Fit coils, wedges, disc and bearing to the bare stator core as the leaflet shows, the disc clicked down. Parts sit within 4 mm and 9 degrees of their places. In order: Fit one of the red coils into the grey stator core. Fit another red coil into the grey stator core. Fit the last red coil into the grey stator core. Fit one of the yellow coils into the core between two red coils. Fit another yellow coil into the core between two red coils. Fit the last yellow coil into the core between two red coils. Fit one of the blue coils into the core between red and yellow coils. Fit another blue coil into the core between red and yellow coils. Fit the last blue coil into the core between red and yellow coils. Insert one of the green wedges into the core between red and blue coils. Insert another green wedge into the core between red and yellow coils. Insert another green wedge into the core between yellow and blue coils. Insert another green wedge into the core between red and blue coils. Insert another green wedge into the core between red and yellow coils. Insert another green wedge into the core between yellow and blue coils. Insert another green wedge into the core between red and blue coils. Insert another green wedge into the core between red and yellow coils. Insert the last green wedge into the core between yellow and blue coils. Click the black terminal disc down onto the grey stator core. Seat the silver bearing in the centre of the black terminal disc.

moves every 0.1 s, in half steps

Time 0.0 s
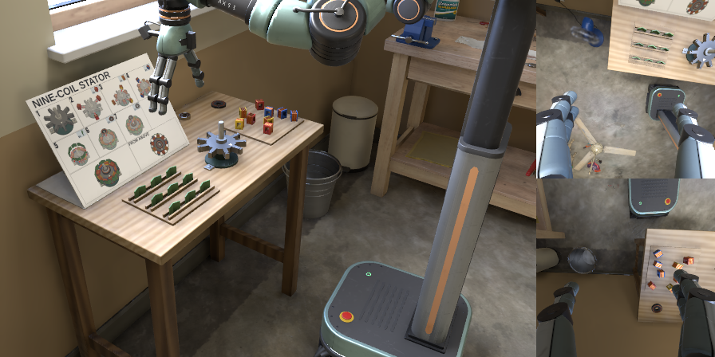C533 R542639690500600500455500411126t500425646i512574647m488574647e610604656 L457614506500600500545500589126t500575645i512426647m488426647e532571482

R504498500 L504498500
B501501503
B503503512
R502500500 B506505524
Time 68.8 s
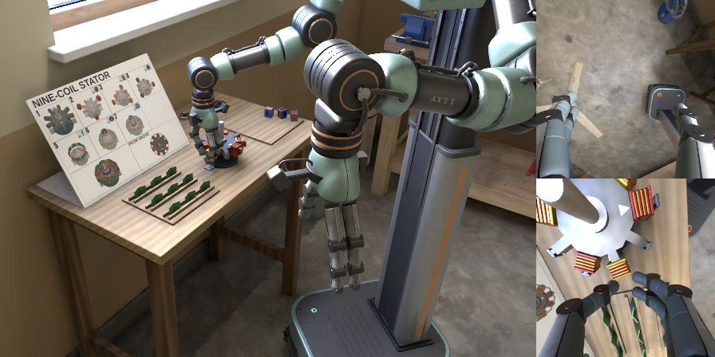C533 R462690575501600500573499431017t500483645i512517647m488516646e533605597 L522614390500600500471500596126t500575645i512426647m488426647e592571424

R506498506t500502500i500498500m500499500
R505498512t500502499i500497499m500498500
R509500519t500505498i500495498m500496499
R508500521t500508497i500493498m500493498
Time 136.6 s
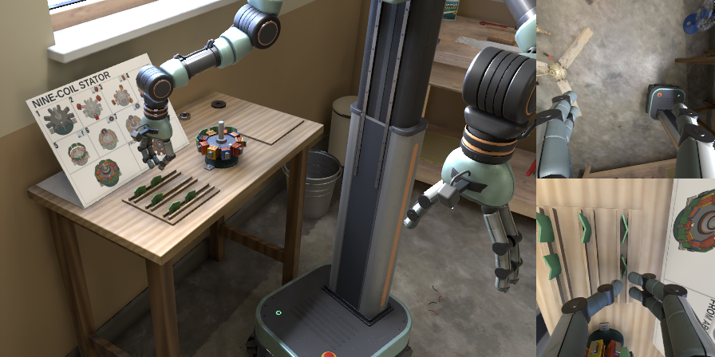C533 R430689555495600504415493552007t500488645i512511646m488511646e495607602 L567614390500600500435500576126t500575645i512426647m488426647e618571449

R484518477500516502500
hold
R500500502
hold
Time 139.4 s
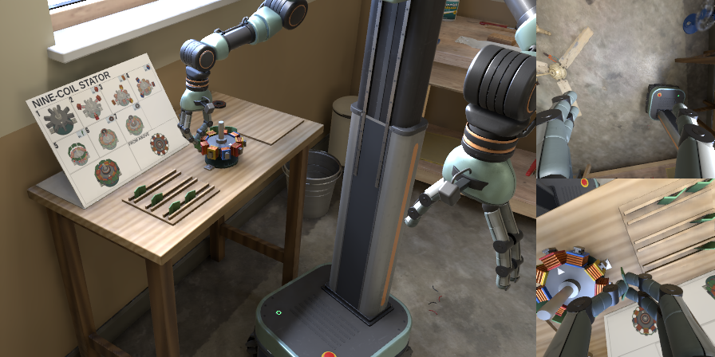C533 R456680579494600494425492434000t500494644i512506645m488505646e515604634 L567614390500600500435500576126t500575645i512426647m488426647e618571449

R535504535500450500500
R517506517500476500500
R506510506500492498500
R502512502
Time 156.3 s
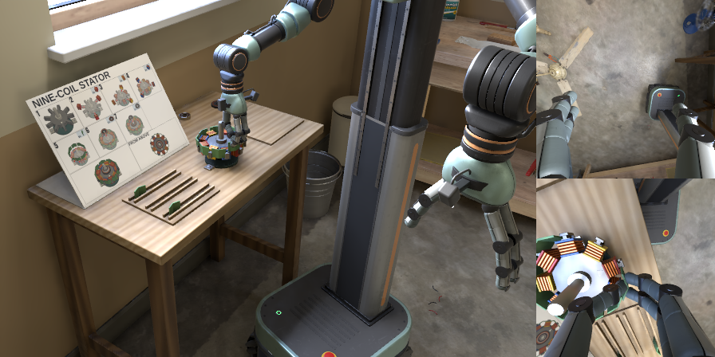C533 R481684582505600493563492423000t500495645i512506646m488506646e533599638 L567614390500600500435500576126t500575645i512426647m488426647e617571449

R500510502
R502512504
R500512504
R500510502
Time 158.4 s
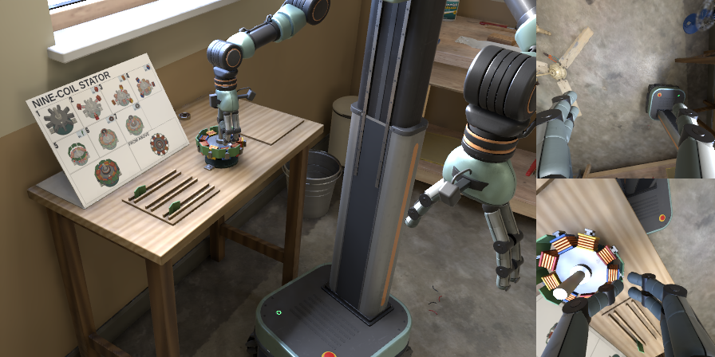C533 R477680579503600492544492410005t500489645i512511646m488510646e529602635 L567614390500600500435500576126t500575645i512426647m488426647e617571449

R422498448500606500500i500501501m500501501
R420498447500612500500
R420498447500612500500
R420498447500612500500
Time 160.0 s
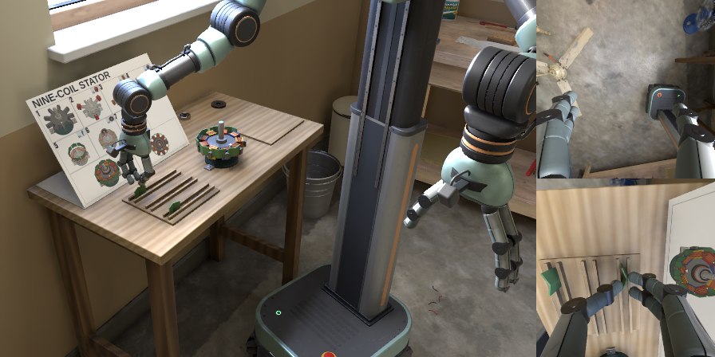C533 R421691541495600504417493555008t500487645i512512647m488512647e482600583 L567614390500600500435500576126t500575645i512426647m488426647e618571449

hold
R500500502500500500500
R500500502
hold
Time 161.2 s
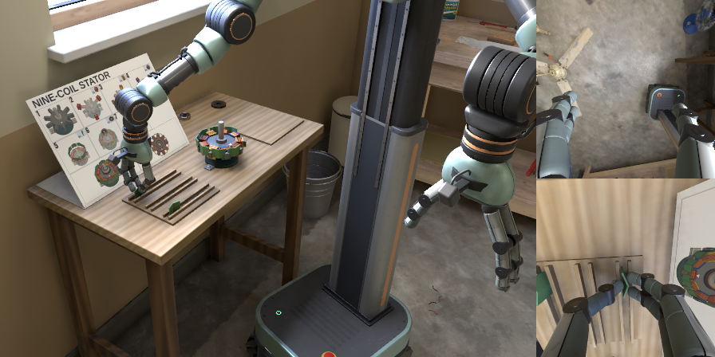C533 R421697541494600504417493555005t500488646i512510647m488510647e479598580 L567614390500600500435500576126t500575645i512426647m488426647e618571449

Rt500506500i500495500m500495500
Rt500505498i500496498m500496498
Rt500509495i500493496m500493496
R500496502t500514492i500489494m500489494
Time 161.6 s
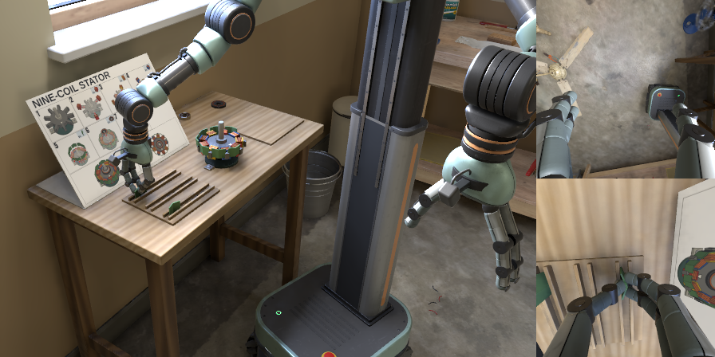C533 R421697541494600504417493555000t500492646i512506647m488506647e479598580 L567614390500600500435500576126t500575645i512426647m488426647e618571449

R500482502i500489495m500489495
R502468502
R507460509500492500500
R513458513500482500500
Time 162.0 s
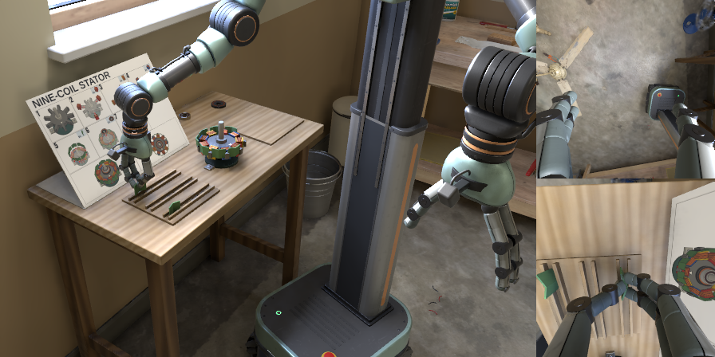C533 R421692541494600504415493553000t500493645i512505646m488505646e483600583 L567614390500600501435500576126t500575645i512426647m488426647e618571449

R526452522500464500500
R538444531500446500500
R547442540500430500500
R556452549500412500500
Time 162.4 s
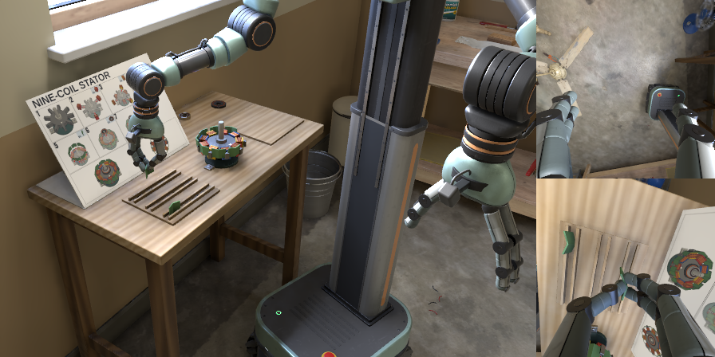C533 R427683546493600502404492527000t500493645i512505646m488505646e494607595 L567614390500600501435500576126t500575645i512426647m488426647e618571449

R568468556500396500500
R573484560500388500500
R573494560500388500500
R573500560502388498500
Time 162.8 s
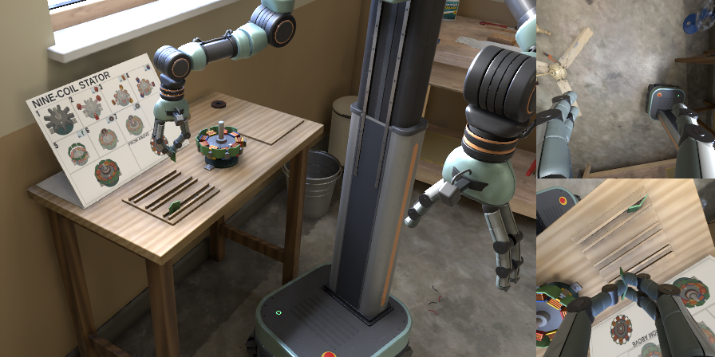C533 R443677558493600496416491447000t500493645i512505646m488505646e507609612 L567614390500600500435500576126t500575645i512426647m488426647e618571449

R571500560500390498500
R571502560500388500500
R571500560500388500500
R572500558500388500500
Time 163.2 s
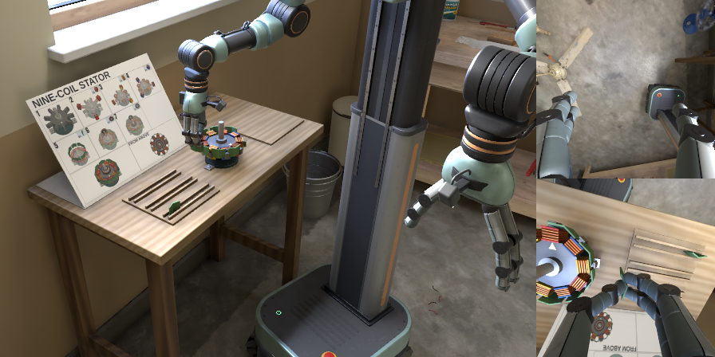C533 R456677568497600492470492405000t500493645i512505646m488505646e517606627 L567614390500600500435500576126t500575645i512426647m488426647e618571449

R572500558500390500500
R572500558498388498500
R574500558498386498500
R572500558500386498500
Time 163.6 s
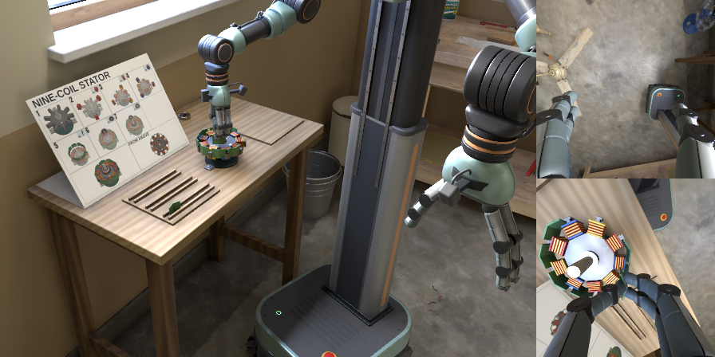C533 R473677581504600492555491417000t500493645i512505646m488505646e525600640 L567614390500600500435500576126t500575645i512426647m488426647e618571449

R570500556500392500500
R562502549500402500500
R553506540500420498500
R532512525500452498500
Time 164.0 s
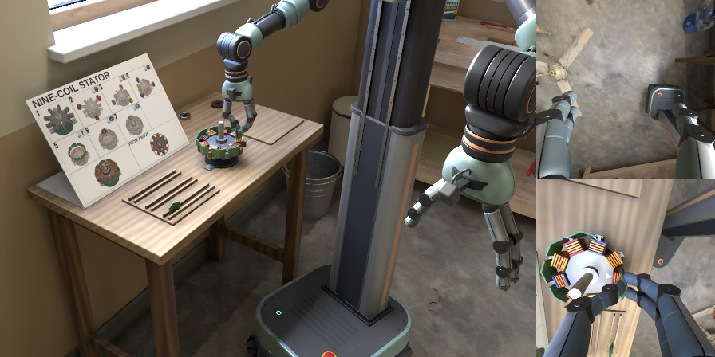C533 R485677590508600497594492466000t500493645i512505646m488505646e533594647 L567614390500600500435500576126t500575645i512426647m488426647e617571449

R515516515500476500500
R504518506
R500514502
R500512502
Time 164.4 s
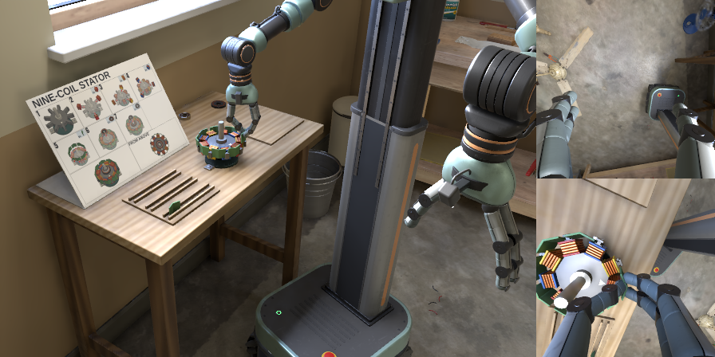C533 R488681592508600498598491482000t500493645i512505646m488505646e535594646 L567614390500600500435500576126t500575645i512426647m488426647e617571449

R502510502
hold
hold
R500500504
hold
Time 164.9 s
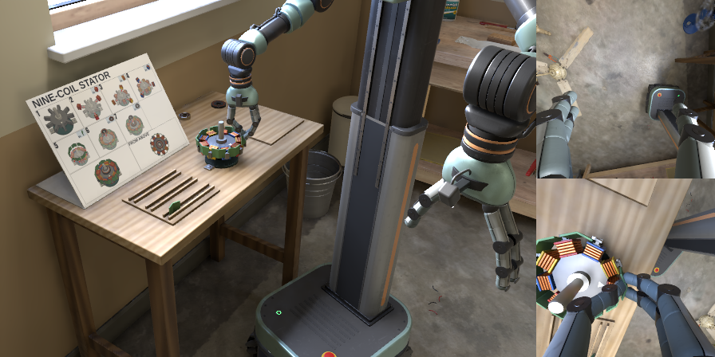C533 R488682592508600498598491482000t500493645i512505646m488505646e535594646 L567614390500600500435500576126t500575645i512426647m488426647e617571449

hold
hold
R500498502498500500500
R498500502
R498502502
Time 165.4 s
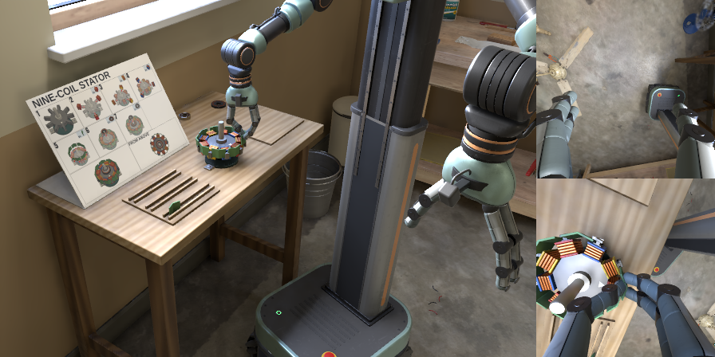C533 R488683592509600497598491482000t500493645i512505646m488505646e535594646 L567614390500600500435500576126t500575645i512426647m488426647e617571449

R498506502498502500500
R500510502
R500512502
R500510500
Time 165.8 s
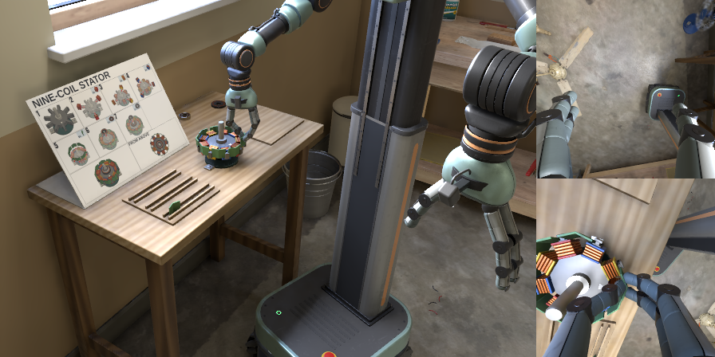C533 R488684593509600497598491481000t500493645i512505646m488505646e535595646 L567614390500600500435500576126t500575645i512426647m488426647e617571449

R500510502
R500512502
R500512502
R502508502
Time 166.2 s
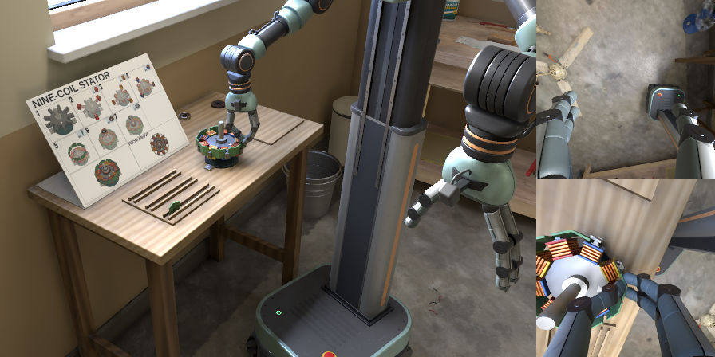C533 R488687592509600497598491481000t500493645i512505646m488505646e535596644 L567614390500600500435500576126t500575645i512426647m488426647e617571449

R502504504
R500502502
hold
hold
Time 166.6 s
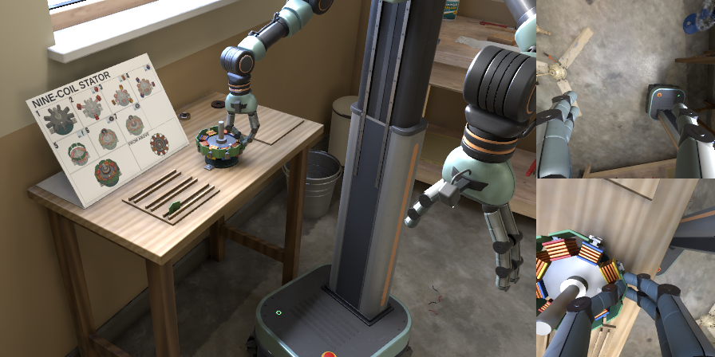C533 R488688592509600497598491481000t500493645i512505646m488505646e535596644 L567614390500600500435500576126t500575645i512426647m488426647e617571449

hold
R502500502t500507497i500495498m500495498
R504498502t500499500i500499500m500499500
R504494502t500498500i500501500m500502500
R502488502t500497500i500503500m500503500
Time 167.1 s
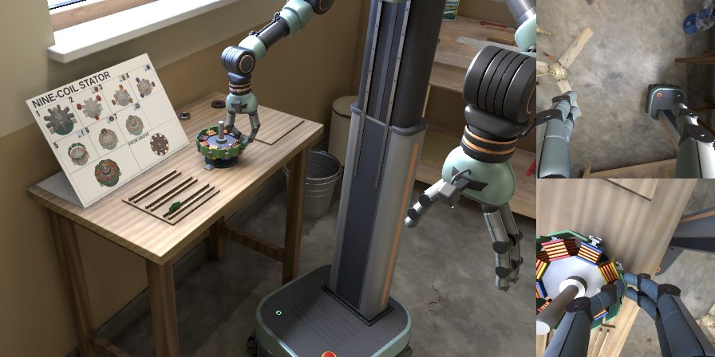C533 R488687592509600497598491481000t500491645i512505646m488505647e535596644 L567614390500600500435500576126t500575645i512426647m488426647e617571449

R500476502t500497500i500504500m500504500
R498466500500506500500i500504500
R489466487500524500500i500504500m500504500
R480474472500546500500t500499500
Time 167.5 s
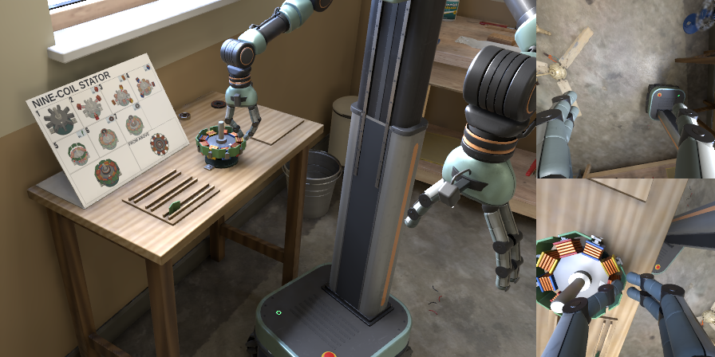C533 R487682591508600496596491474004t500488645i512510646m488509646e535595646 L567614390500600500435500576126t500575645i512426647m488426647e617571449

R470484451500574500500t500499500i500502500
R461492437502596502500m500502500
R457498430502606500500
R458498428500610500500
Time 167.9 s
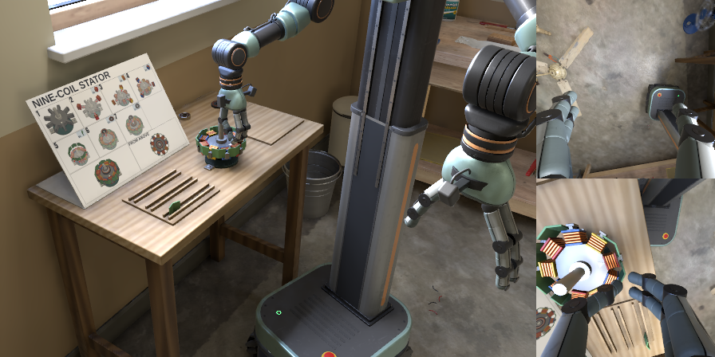C533 R481680581505600493570492429007t500488645i512511646m488511646e533601636 L567614390500600500435500576126t500575645i512426647m488426647e617571449

R458498428500612500500
R457500430500610500500
R455498430500610500500
R455498430500612500500
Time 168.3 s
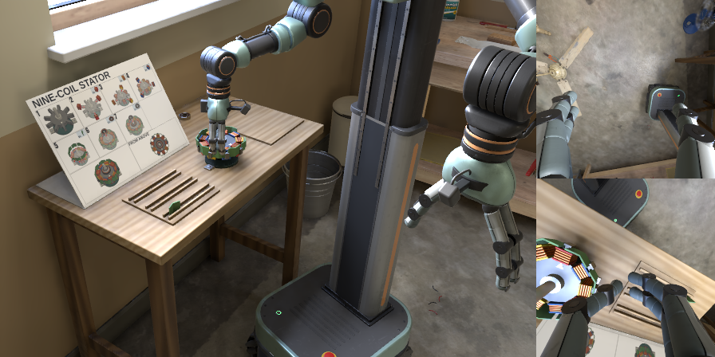C533 R470680563498600492488492401007t500487645i512511646m488512646e530607619 L567614390500600500435500576126t500575645i512426647m488426647e618571449

R456498428502612500500
R458500428500610500500
R458498428500610500500
R456500428500614500500
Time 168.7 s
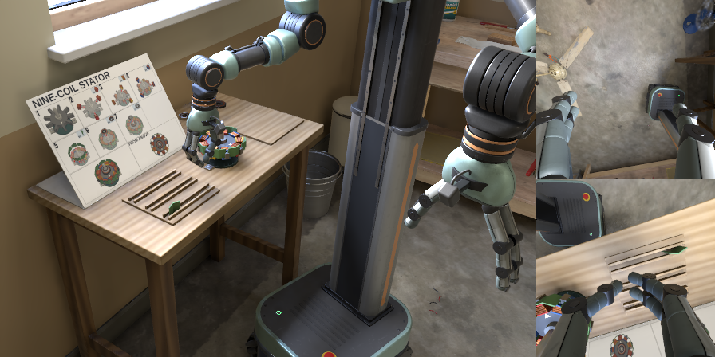C533 R461680548494600496421493440007t500487645i512511646m488512646e524609602 L567614390500600500435500576126t500575645i512426647m488426647e618571449

R455504430500612500500
R455512430500610500500
R455530430498608502500
R459546435498602502500
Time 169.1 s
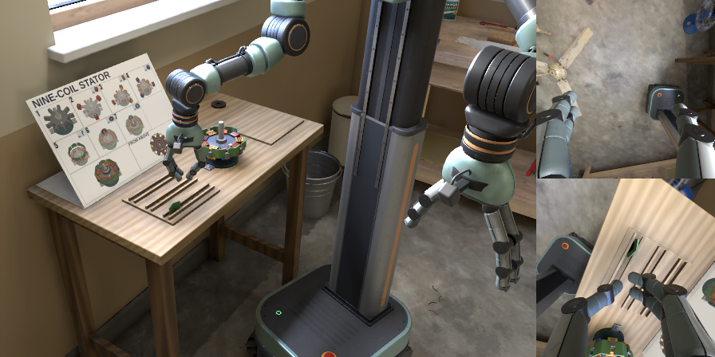C533 R452682535494600501400494505007t500487645i512511646m488512646e512608585 L567614390500600500435500576126t500575645i512426647m488426647e618571449

R470546451498580500500
R480534468498554500500
R491518487500528500500
R496506498
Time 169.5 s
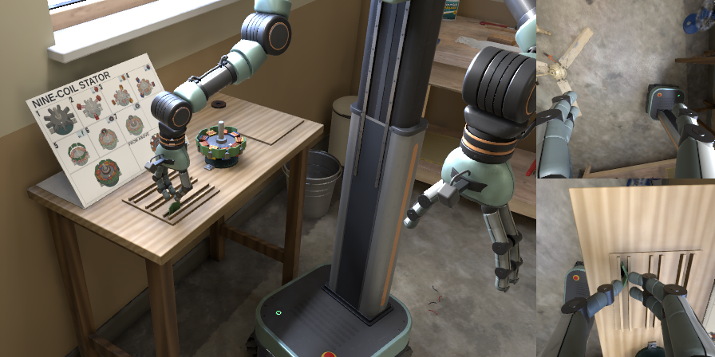C533 R446691525495600504416493554007t500487645i512511646m488512646e501604576 L567614390500600500435500576126t500575645i512426647m488426647e618571449

hold
hold
hold
hold
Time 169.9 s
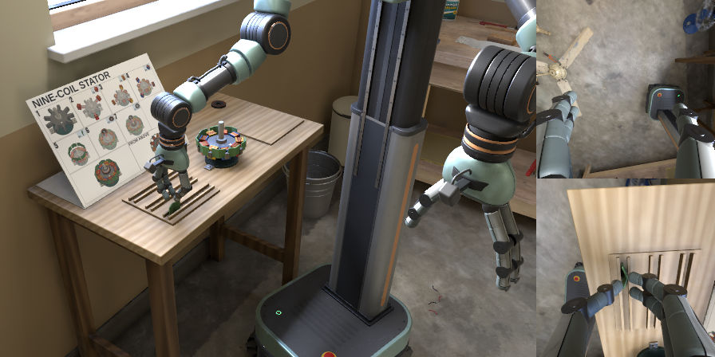C533 R446691525495600504416493554007t500487645i512511646m488512646e501604576 L567614390500600500435500576126t500575645i512426647m488426647e618571449

R500506502
R500516504498500502500
R500526504
R500532504t500504500i500496500m500496500
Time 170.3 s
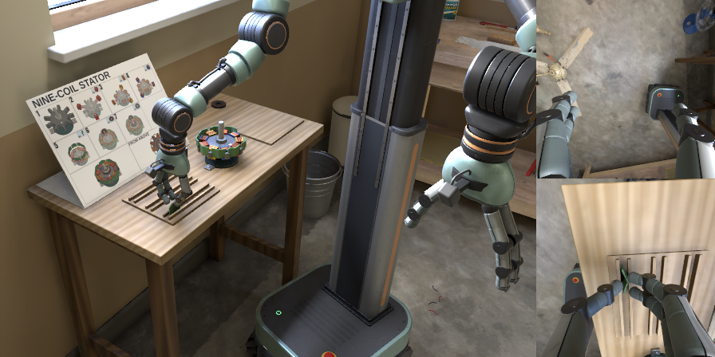C533 R446695525494600504416493554007t500487645i512511646m488512646e500604576 L567614390500600500435500576126t500575645i512426647m488426647e618571449

R498520502m500495500
R500510502t500504500i500495500
Rt500505500i500495500m500495500
Rt500501500i500499500m500499500
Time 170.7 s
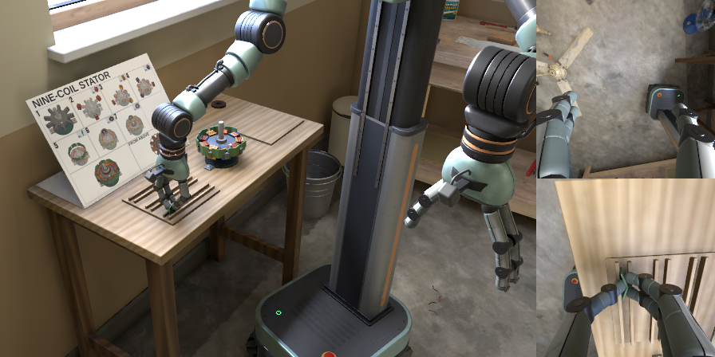C533 R446698525494600504416493554000t500492646i512507647m488507647e498603575 L567614390500600500435500576126t500575645i512426647m488426647e618571449

Rt500506497i500496498m500495498
R502496504t500511494i500492496m500492496
R502482504t500514493i500489495m500490495
R502468504500498500500
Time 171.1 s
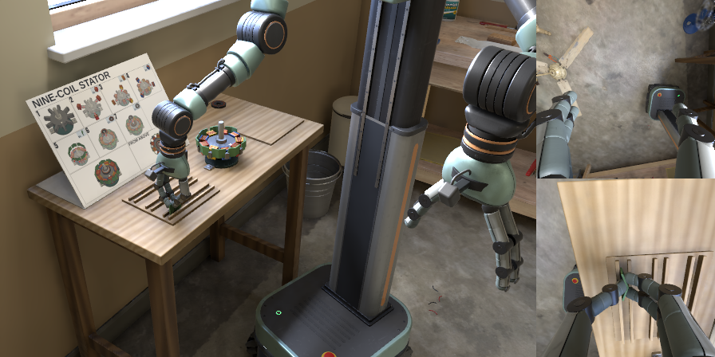C533 R446695525494600503416493554000t500494644i512506646m488506646e499603575 L567614390500600500435500576126t500575645i512426647m488426647e618571449

R504460506500492500500m500490496
R507458515500480500500
R514444531500458500500
R521430544500438500500
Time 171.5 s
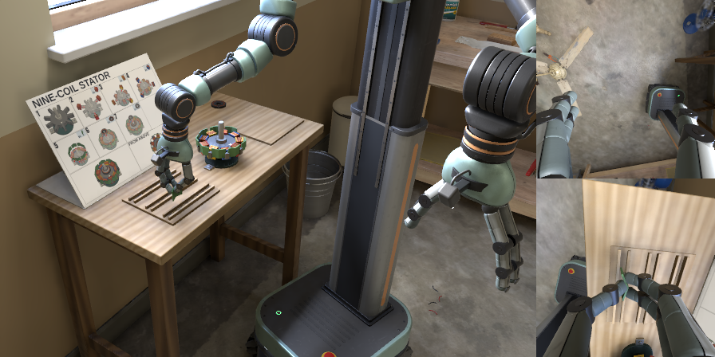C533 R448685529493600502407493536000t500494644i512506646m488506646e506606580 L567614390500600501435500576126t500575645i512426647m488426647e618571449

R527430558500420500500
R533438567500404500500
R536456573502394500500
R534478575502390500500
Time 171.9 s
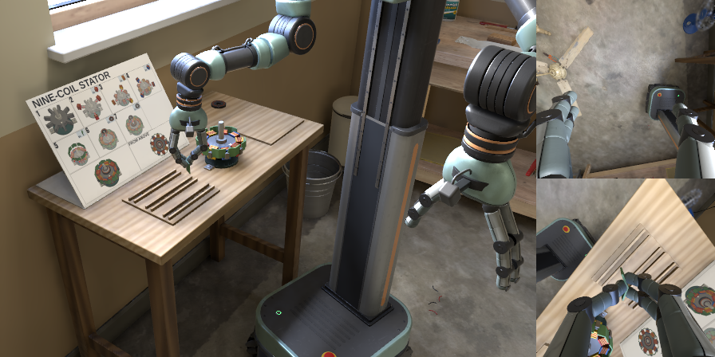C533 R454675540492600498403492479000t500494644i512506646m488506646e518609593 L567614390500600500435500576126t500575645i512426647m488426647e618571449

R536494577500386500500
R534500577500388500500
R536500577500388500500
R536500575500388498500
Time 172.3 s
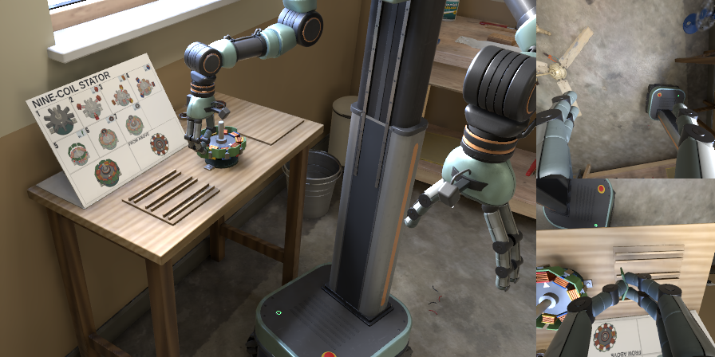C533 R462674557496600493456492410000t500494644i512506646m488506646e524609611 L567614390500600500435500576126t500575645i512426647m488426647e618571449

R536500577500386498500
R534500575500388500500
R536500575500388500500
R536500573500390500500
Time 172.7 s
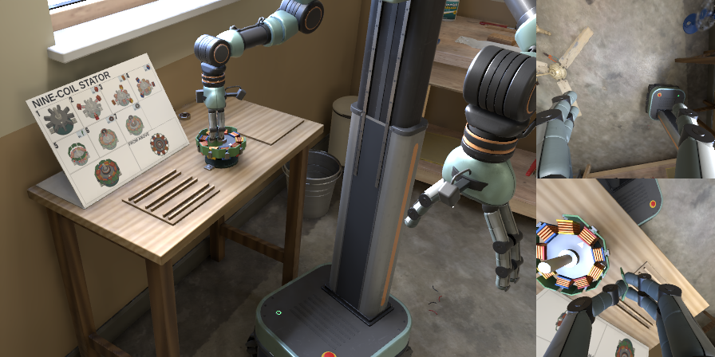C533 R470674572502600493534492406000t500494644i512506646m488506646e526605628 L567614390500600500435500576126t500575645i512426647m488426647e618571449

R536500575500388500500
R536500575500386500500
R536498575500386498500
R534498573500390498500
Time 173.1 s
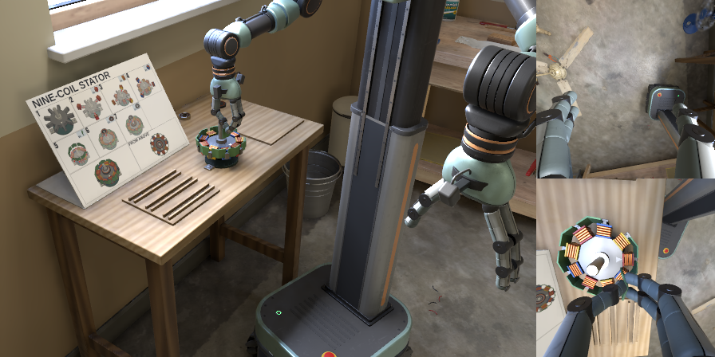C533 R478674587507600497591492460000t500494644i512506646m488506646e526598644 L567614390500600500435500576126t500575645i512426647m488426647e618571449

R536504575498390498500
R536512573498392498500
R533522567500398500500
R526528552500420500500
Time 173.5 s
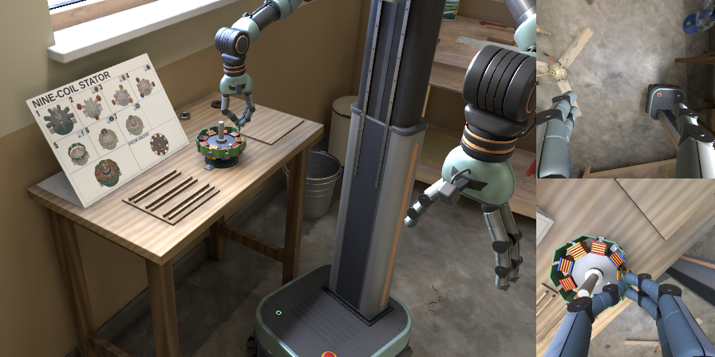C533 R484676600508600502597492524000t500494644i512506646m488506646e527589655 L567614390500600500435500576126t500575645i512426647m488426647e617571449

R519530538500444500500
R511522519500472500500
R506516506500490500500
R500512502
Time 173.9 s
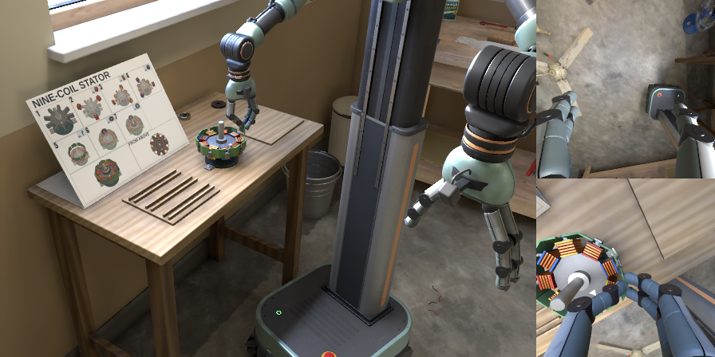C533 R487682605508600504587491549000t500494644i512506646m488506646e530589656 L567614390500600500435500576126t500575645i512426647m488426647e617571449

R498508502
R500504502
hold
hold
hold
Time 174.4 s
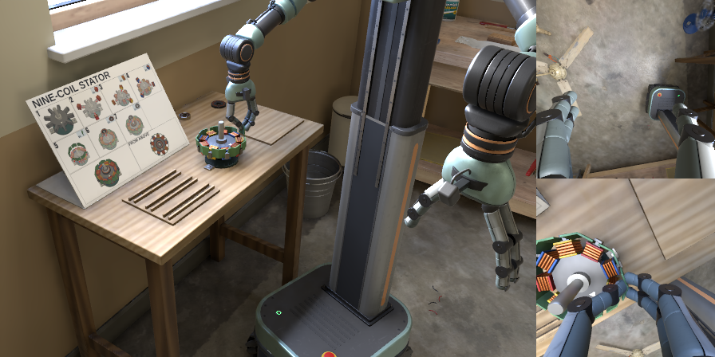C533 R486683604508600504587491549000t500494644i512506646m488506646e530589655 L567614390500600500435500576126t500575645i512426647m488426647e617571449

hold
R500500502500500498500
R498500500
R496502498502498496500
R498506498
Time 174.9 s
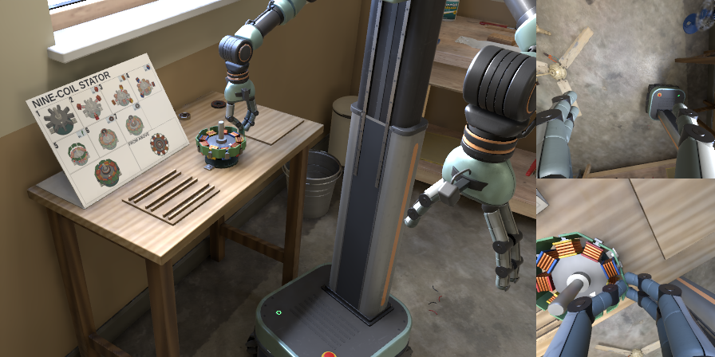C533 R486683604509599505587490549000t500494644i512506646m488506646e529590654 L567614390500600500435500576126t500575645i512426647m488426647e617571449

R500508500
R500510502
R500512504t500511494i500489494m500490495
R500512504
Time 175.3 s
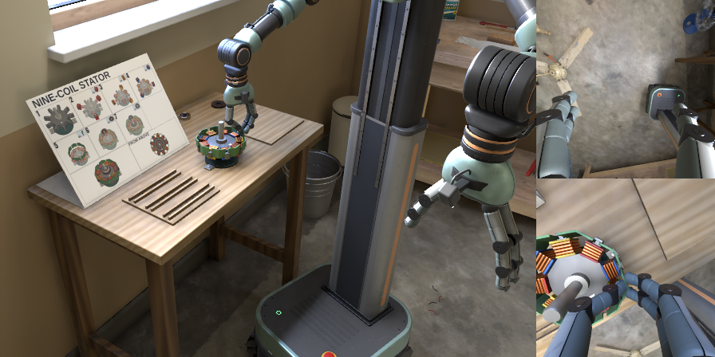C533 R486685604510599505586489549000t500494644i512506646m488505646e529591652 L567614390500600500435500576126t500575645i512426647m488426647e617571449

R500512502
R500510502
R500508502
R500506502
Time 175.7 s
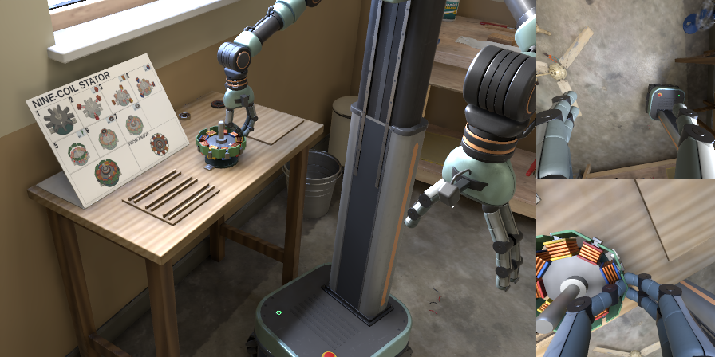C533 R486687604510599505586489549000t500494644i512505645m488505646e530592651 L567614390500600500435500576126t500575645i512426647m488426647e617571449

hold
hold
hold
R502500504t500506497i500495498m500495498
R504498504t500501500i500499500m500499500
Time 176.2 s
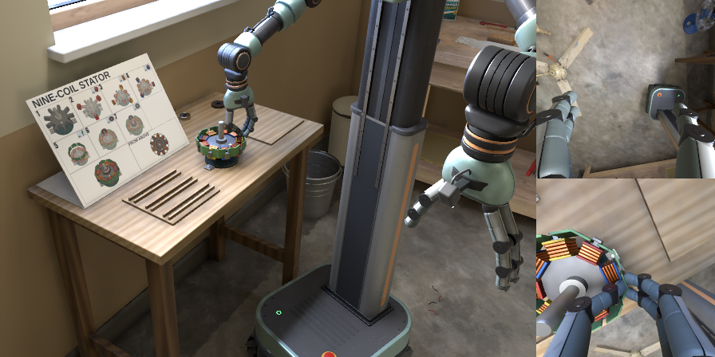C533 R486688604510599505586489549000t500494644i512506645m488505646e530593651 L567614390500600500435500576126t500575645i512426647m488426647e617571449

R504494504t500499500i500502500m500502500
R502488502t500497500i500503500m500503500
R500476502i500503499m500503499
R498468506498502502500t500498500
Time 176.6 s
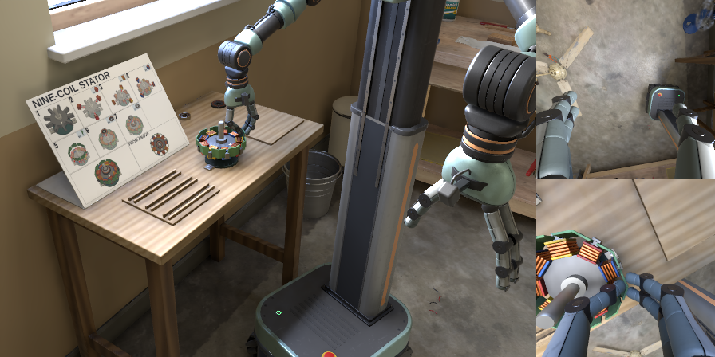C533 R486685604510599505586489549000t500491645i512508646m488508646e530591652 L567614390500600500435500576126t500575645i512426647m488426647e617571449

R488468519495510508500t500498500i500502500m500503500
R479474532493516513500t500498500i500502501
R479486532493514513500t500498500i500502501m500502501
R484494525495510510500t500498501i500502501m500502501
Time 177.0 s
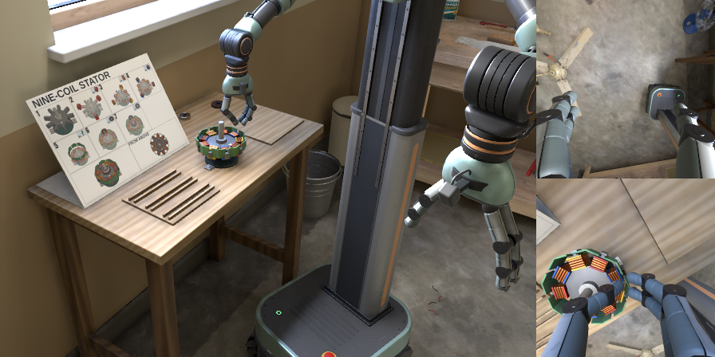C533 R483680609503600501591497542005t500489645i512510646m488511646e525583662 L567614390500600500435500576126t500575645i512426647m488426647e617571449

R493498513498506506500
R498498504
hold
hold
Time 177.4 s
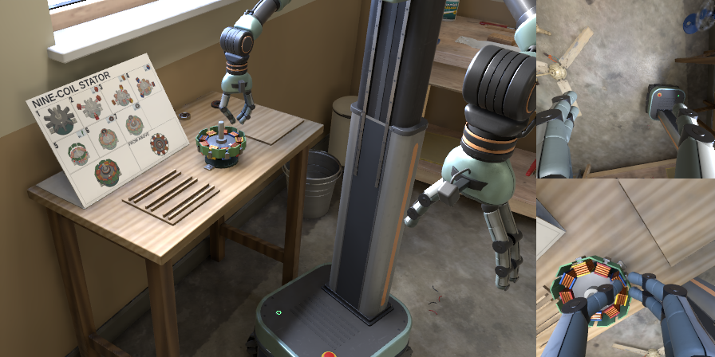C533 R481680610500600500592500540007t500487646i512511646m488512646e524581664 L567614390500600500435500576126t500575645i512426647m488426647e617571449

Rt500499500i500501500
Rt500491503i500510503m500509503
Rt500472506i500529506m500529506
Rt500453504i500544504m500545504
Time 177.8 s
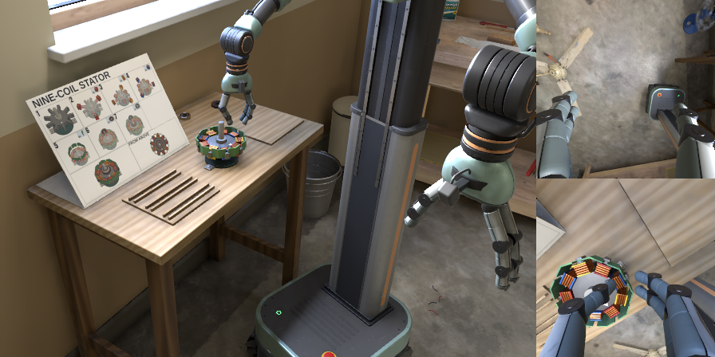C533 R481680610500600500592500540039t500471650i512528651m488527651e524581664 L567614390500600500435500576126t500575645i512426647m488426647e617571449

Rt500448497i500547498m500548498
Rt500462494i500539494m500539494
Rt500479494
Rm500511497
